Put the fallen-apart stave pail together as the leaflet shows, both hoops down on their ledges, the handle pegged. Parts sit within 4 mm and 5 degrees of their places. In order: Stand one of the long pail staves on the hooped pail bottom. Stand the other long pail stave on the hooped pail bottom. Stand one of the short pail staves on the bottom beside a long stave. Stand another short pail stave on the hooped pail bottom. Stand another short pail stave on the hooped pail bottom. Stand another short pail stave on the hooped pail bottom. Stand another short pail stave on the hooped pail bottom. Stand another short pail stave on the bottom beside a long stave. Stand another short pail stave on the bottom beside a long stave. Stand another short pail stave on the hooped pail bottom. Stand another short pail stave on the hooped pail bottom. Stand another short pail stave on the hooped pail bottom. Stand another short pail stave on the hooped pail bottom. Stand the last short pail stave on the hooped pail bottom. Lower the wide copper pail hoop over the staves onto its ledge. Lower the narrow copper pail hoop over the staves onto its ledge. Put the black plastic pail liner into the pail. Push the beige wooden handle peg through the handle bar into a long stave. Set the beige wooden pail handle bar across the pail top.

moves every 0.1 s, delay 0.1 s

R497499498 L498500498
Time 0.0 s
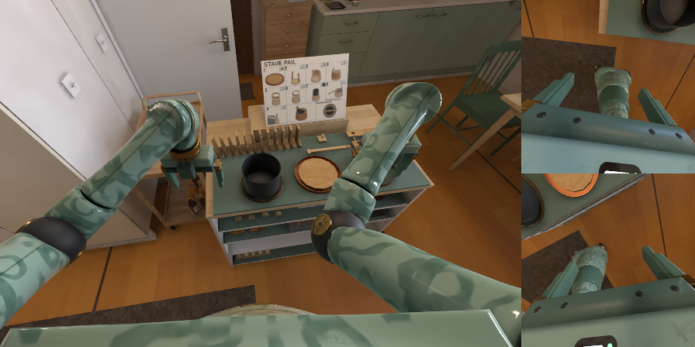C552 R573620340504600500600496494110e524592281 L456622335498600501600502502110e403591279

R494502500500498498500
R498503497499497497500
R502504493497495496500
R506506489494493494500 L498502498
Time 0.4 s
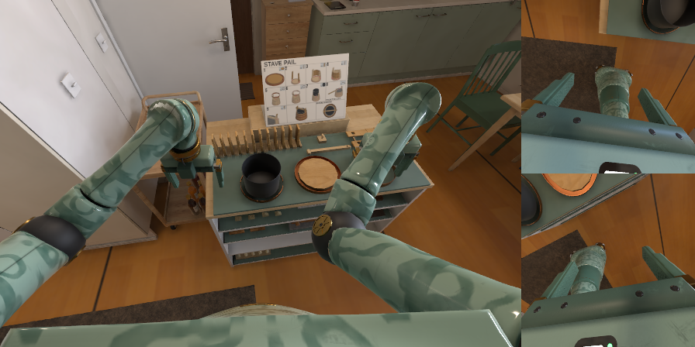C552 R573620340506600499600494495110e524592281 L456622335497600501600503502110e403591279

R497499498500499499500 L498500497500500500500
R493497502503502502500
hold
hold
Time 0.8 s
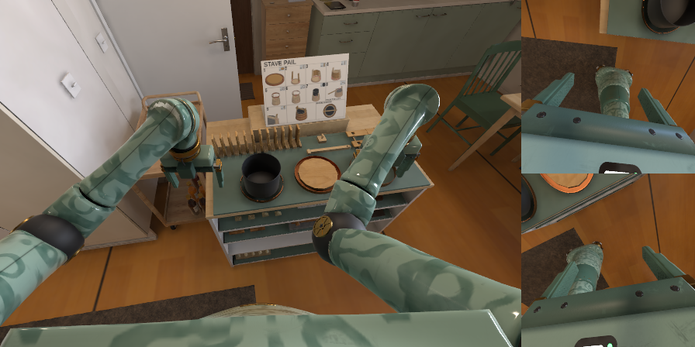C552 R574621339507600498600493497110e524593281 L456621334497600501600503501110e402590279

hold
R499498499 L498499499
R511494501 L499484499e514474528
R525491503 L499467499e504453538
R535489504e549487529 L497457500e503442540
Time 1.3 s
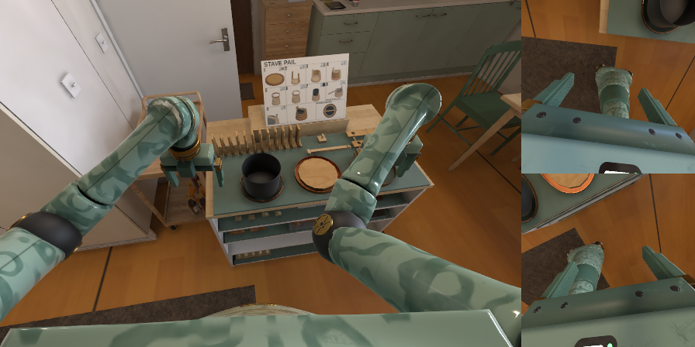C552 R576620340507600498600493497110e525592282 L456618334497600501600503501110e401587281

R535489504e548484528 L497456500e510447535
R534488504501500499500e548481527 L497456499e518454531
R534488503e552482525 L497456498e521453529
R534487503 L497456499e522450528
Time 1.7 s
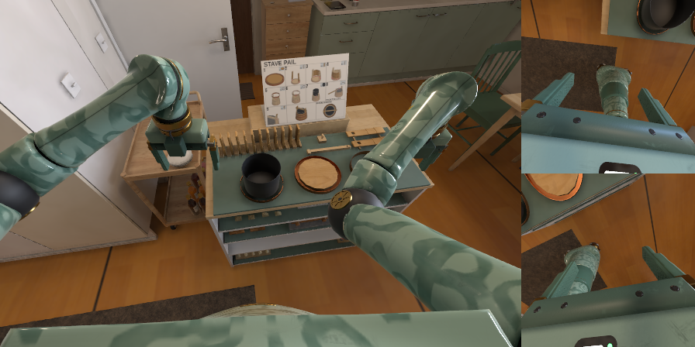C552 R591617342506600498600494497110e533586290 L456600334497600501600503501110e393567289

R533487502502500498500 L497459499
R520490500 L498474499
R505494499
hold
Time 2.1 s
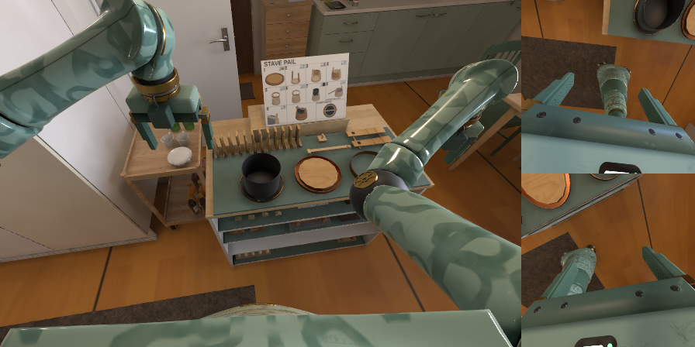C552 R604613344507600499600493496110e541582295 L456584334497600501600503501110e390551292

L496502499
hold
hold
R500497496
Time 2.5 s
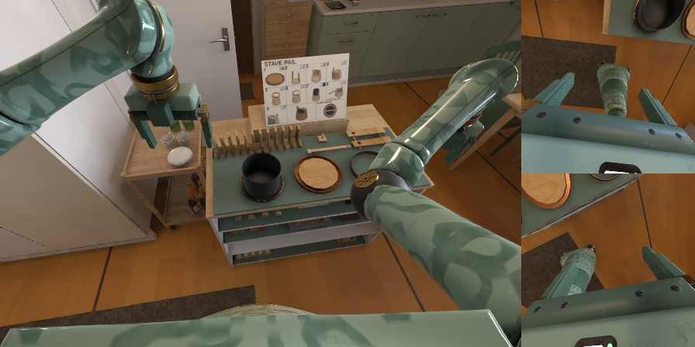C552 R604613344507600499600493496110e542582295 L456584334497600501600503502110e390551292

L497502497
R498496496
hold
hold
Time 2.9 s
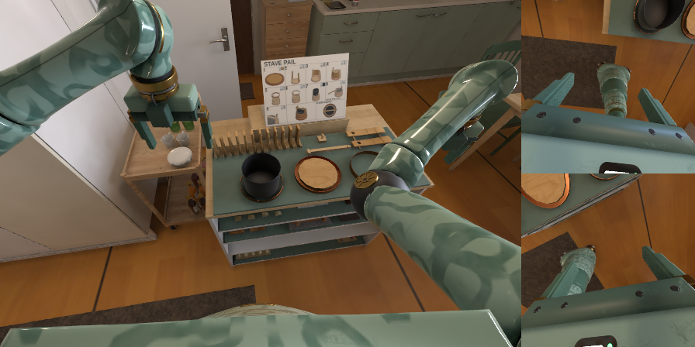C552 R604613344507600499600493497110e542582295 L455584334497600501600503501110e390551292

hold
hold
R501494496500501497500
R504493492499501495500
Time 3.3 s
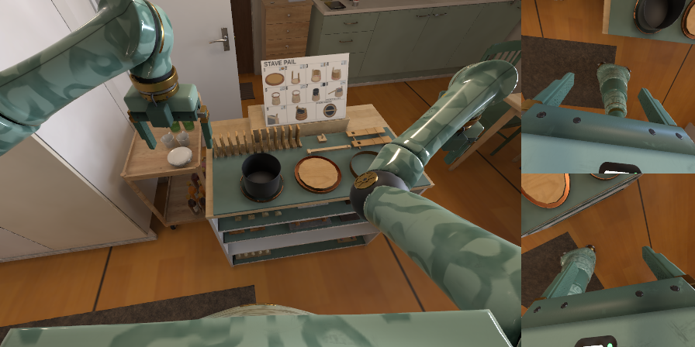C552 R604613344507600499600493497110e541582295 L455584334497600501600503501110e390551292

R508491489497501492500
R512489486496501488500e535503500
R516485483495501485500e536506498
R518482479493501482500e536507497
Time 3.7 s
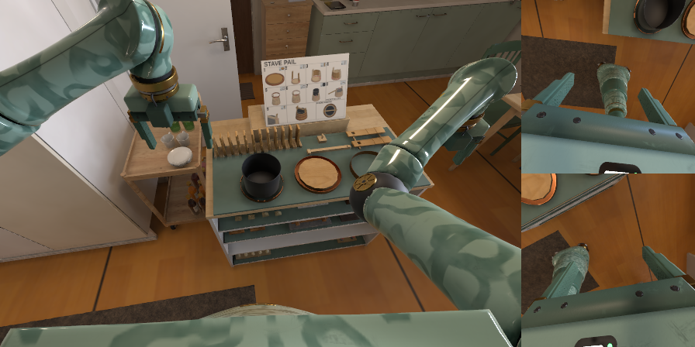C552 R607611340517598493598483496110e542583294 L455584334497600501600503501110e390551292

R518477477492502479500e535508497
R518471476491502476500e536509495
R515465475490502474500e536510494
R511459473490503471500e536511493
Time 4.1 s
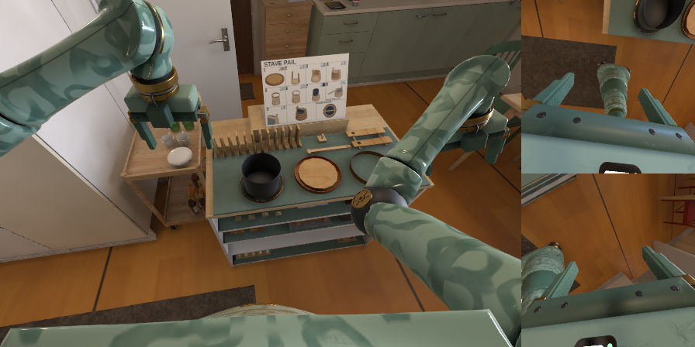C552 R616603331543588481590456497110e543589290 L455584334497600501600503501110e390551292

R505454472489503469500e535513491
R497449472489503467500e535513489
R488445474489502466500e535513488
R487440479485499464500e538511488
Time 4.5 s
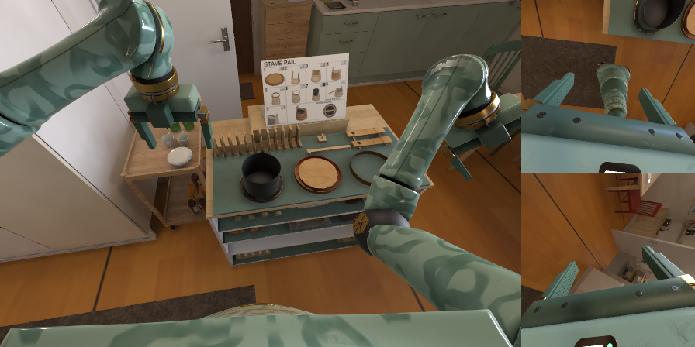C552 R620587321570564468567426501110e545596283 L456584334497600501600503501110e390551292

R495439492478493467500e543506492
R504443508472489472500e547500498
R507448520470488475500e548496500
R504449528469488474500e548495500
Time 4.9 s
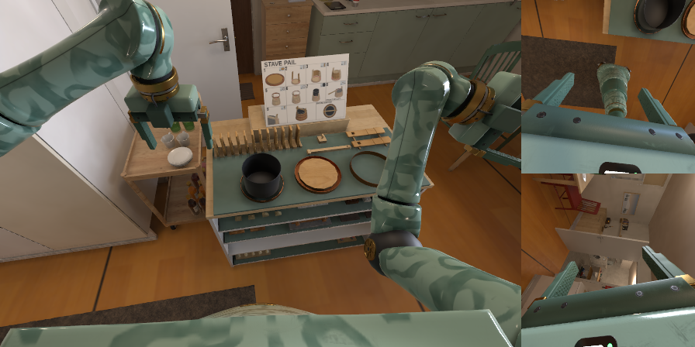C552 R619560316593510464522407531110e552602277 L456584334497600501600503501110e390551292

R497450536468487473500e547493499
R489454543467486472500e546492498
R480459549466486470500e546491496 L497501499
R472466555466485469500e545490496
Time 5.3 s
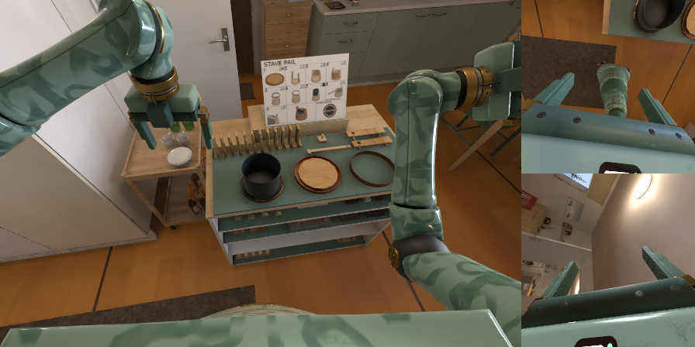C552 R619540330592464487482430569110e564602275 L455584334497600501600503501110e390551292

R465473558467485468500e542487497
R457480558469486466500e540485498
R450489557470486464500e539484499
R445501556469486464500e537483500
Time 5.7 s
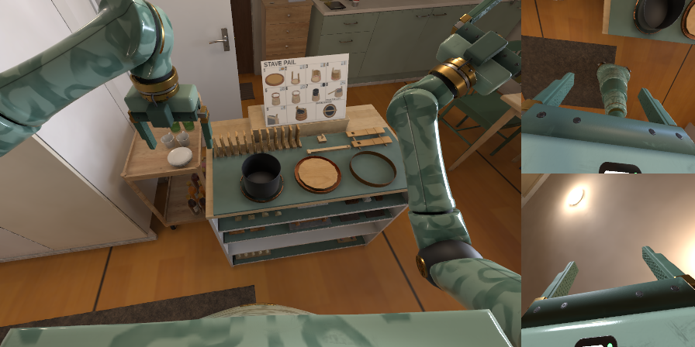C552 R606528353566430528447483583110e575601272 L455584334497600501600503501110e390551292

R442514554469486464500e536481500
R442528549469486464500e537479500
R445542542469487464500e537478499
R447554533469486464500e535477499
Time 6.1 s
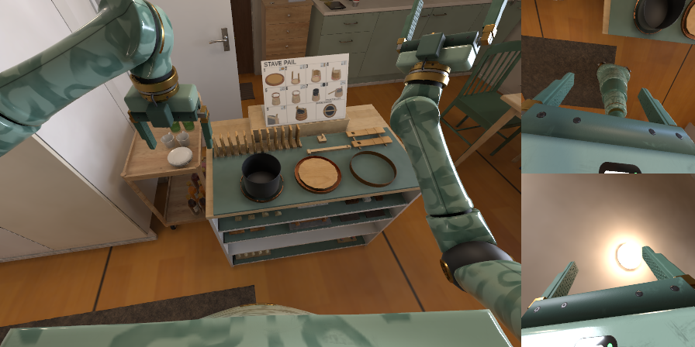C552 R587530374525427563439539569110e583599270 L455584334497600501600503501110e390551292

R453558523469486465500e533477500
R465559512469488466500e542470500
R460574502469487463500e550463501
R482576497469491465500e553457503
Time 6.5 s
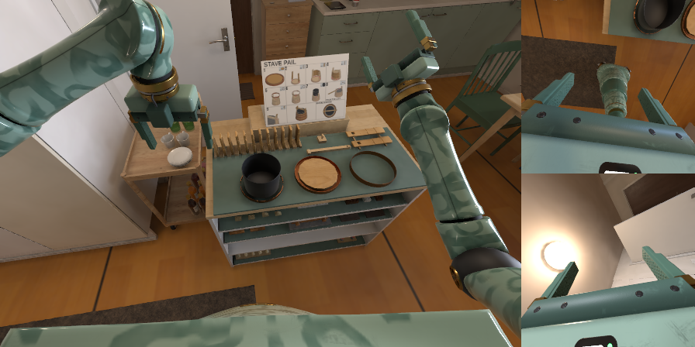C552 R568558388474467591468592524110e586599266 L455584334497600501600503501110e390551292

R506569493469493471500e550454506
R509566483470492469500e541456507
R519566476469493473500e530463507
R529561470469495474500e521470507
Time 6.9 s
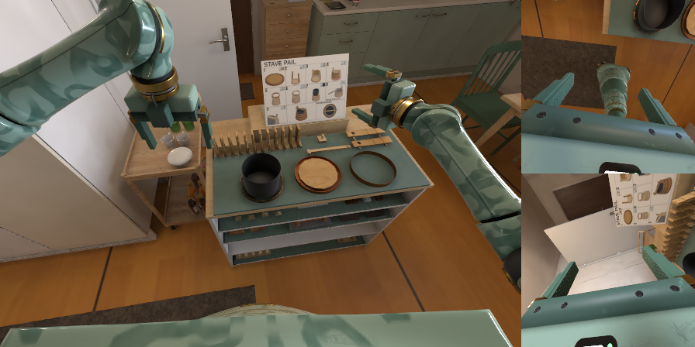C552 R567590387458522588506598479110e601588265 L455584334497600501600503501110e390551292

R535553466470496474500e514475508
R533538464473495477500e509478510
R522513467476494482500e505477515
R504485473481492488500e502474521
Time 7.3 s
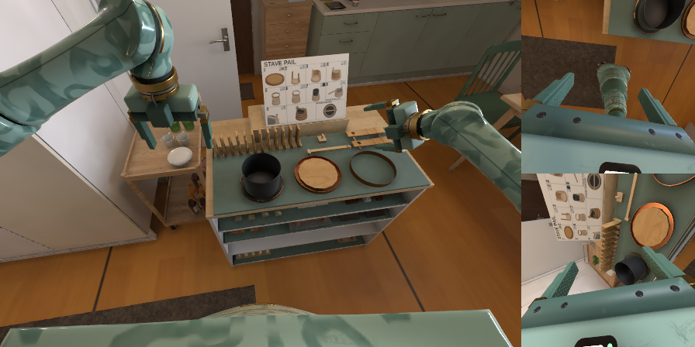C552 R582613375470568567541573445110e611577263 L455584334497600501600503501110e390551292

R493467477484491491500e500472523
R491461477486491491500e499473521
R494463476488492491500e499475518
R498466476489492491500e499477514
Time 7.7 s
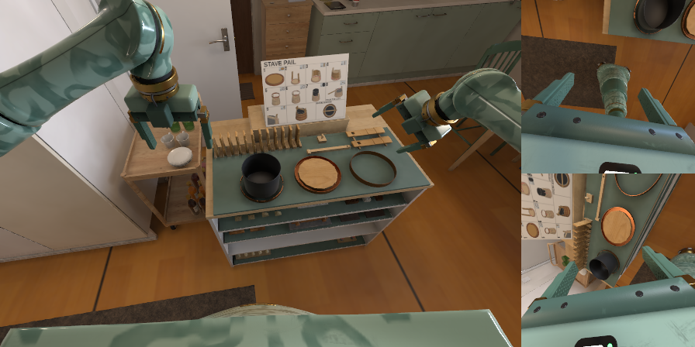C552 R586605365477586545556549433110e615564267 L455584334497600501600503501110e390551292

R501469476490493492500e499479512
R503471477491494492500e499482509
R503473478492495492500e498486508
R502476480493496493500e498487507
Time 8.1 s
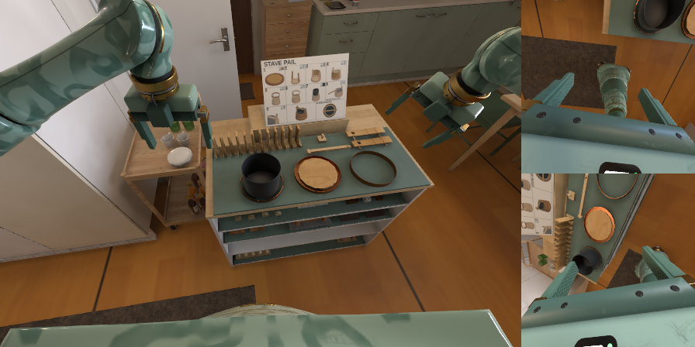C552 R589595356485594531565533432110e617553268 L455584334497600501600503501110e390551292

R502479482494496494500
R503482485495496494500
R502485487496497495500
R501487490497498496500
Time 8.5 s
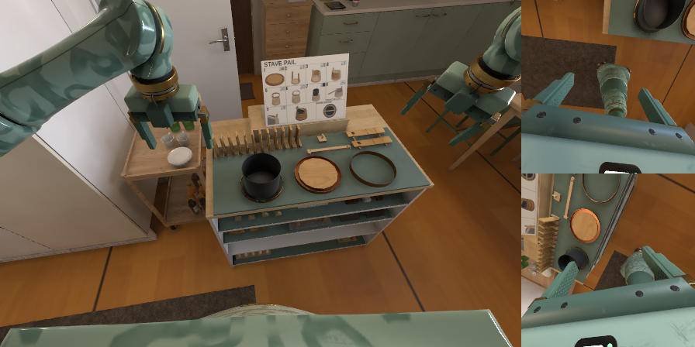C552 R594586348495598521571518432110e619547267 L455584334497600501600503501110e390551292

R499489492498498497500
R498493495
R497495497
hold
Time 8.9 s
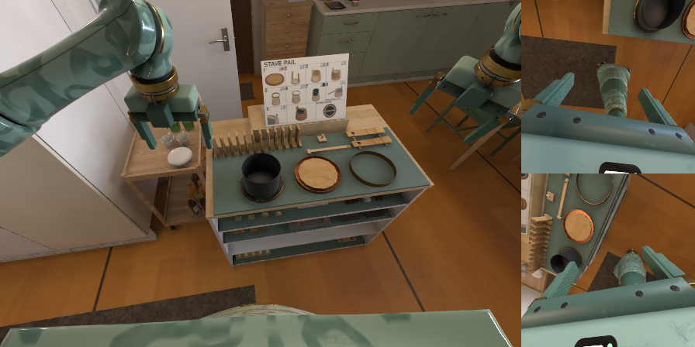C552 R596583345499598518573513433110e619545267 L455584334497600501600503501110e390551292

hold
hold
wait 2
R495498499
R495497499
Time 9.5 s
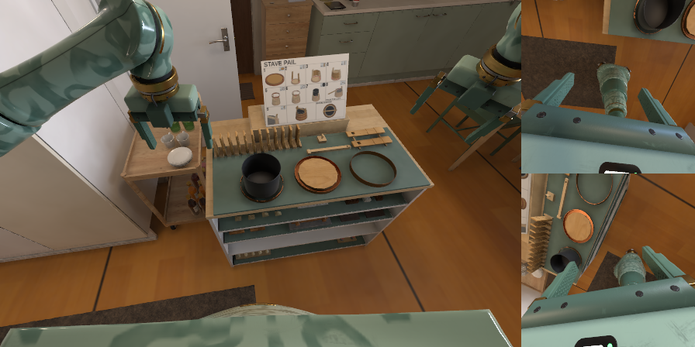C552 R596582345499598518573513433110e619545267 L455584334497600501600503501110e390551292

hold
R496498499
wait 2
R496500499 L498504499
R496504499e496507507 L498507499e528491517
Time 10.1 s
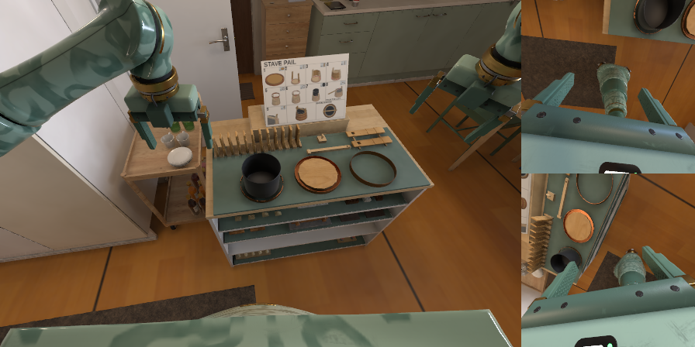C552 R596582345499598518573513433110e619545267 L455584334497600501600503501110e390551292

R496508499e496512507 L498511499e526488518
R497512499e496517507 L497514499e526493518
R497515499e496521507 L497518499e527500518
R497518499e497522506 L497521500e527503518
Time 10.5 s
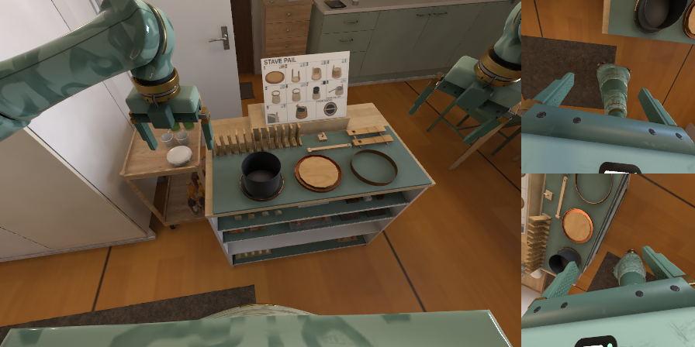C552 R596583345499598518573513433110e619545267 L456585334497600501600503501110e388548292

R496522499e497526507 L497526499e528507518
R496524499e497528507 L498527499e528510518
R496525499499500500500e497528507 L498527499e528512518
R497523498e497528507 L497525499e528513519
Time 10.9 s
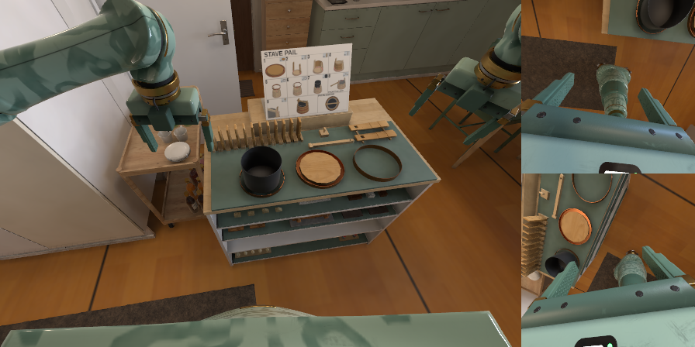C552 R596583344499598518573513433110e620544266 L456585334497600501600503502110e387542292

R497522499e497528506 L497525499e528514519
R497522499e498527506 L498524499e528514519
R497521499e498527506 L498524498e528513519
R497521498e498528506 L498524498e528514519
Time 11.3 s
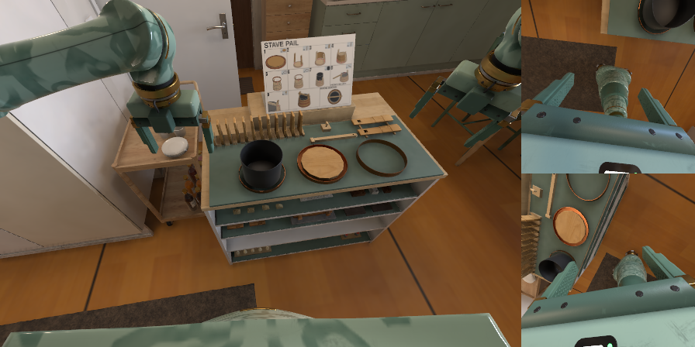C552 R596584343499599517573512433110e620545266 L456586333497600501600503502110e387541291

R497521498e498528506 L497524499e528515519
R497520499e498526506 L497523499e528514519
R496519499e498525506 L497521499e528513519
R496518499e498524506 L498521499e528513519
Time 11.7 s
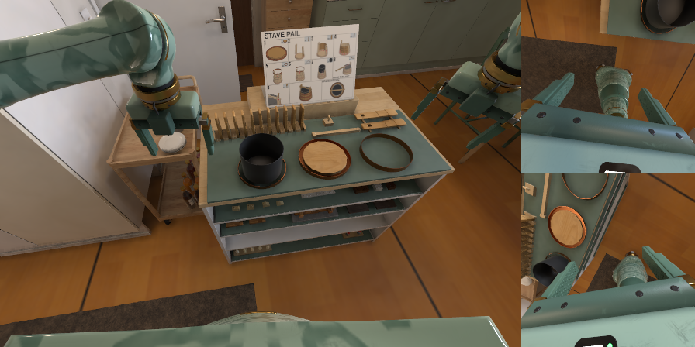C552 R597584342499599517573512433110e621544264 L456586331497600501600503501110e387537291

R497517499e498523506 L498520499e528512519
R497517499e498522506 L498520499e527511519
R497517499e498523506 L497519499e527511519
R497515499e498522506 L497518498e527511519
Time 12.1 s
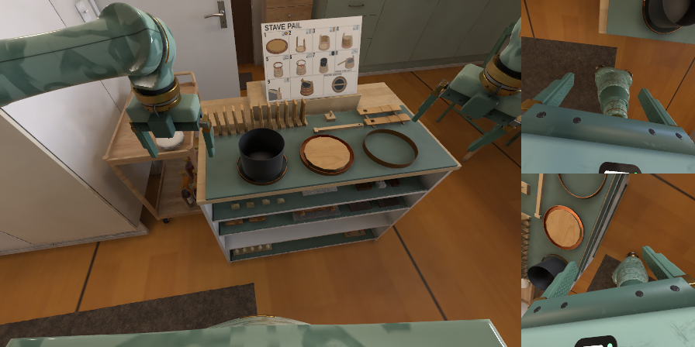C552 R597584340499599517573512433110e622544263 L457586330497600501600503502110e387536290

R497515499e498521506 L498517499e527510519
R497514499e499520506 L498517499e527510519
R497518498e499523506 L498521499e526513520
R497521499e499526506 L497524499e526515520
